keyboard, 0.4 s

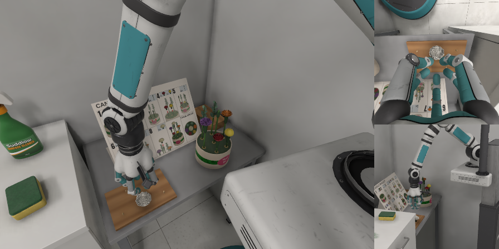R -134 492 331, 0 100 0, -92 0 39, 31, tips 0 -24 146, 22 -7 147, 14 19 146, -14 19 146, -23 -8 147. Camera 628, 1 62 78, 100 -2 0

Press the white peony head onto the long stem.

> f35 s1 z27 thumb 0 -11 0 index 12 -3 0 middle 8 10 0 ring -8 11 0 little -11 -3 0
